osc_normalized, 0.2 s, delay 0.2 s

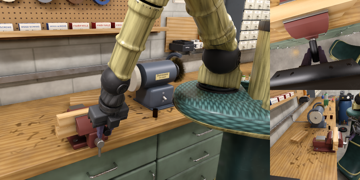R 411 176 1009, 30 -31 -90, -71 -71 1, 22. Camera 178 755 1366, 21 -92 -33, -97 -22 0

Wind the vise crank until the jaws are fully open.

[0.083, 0.131, -0.115, 0.000, 0.000, 0.008, 0.72]
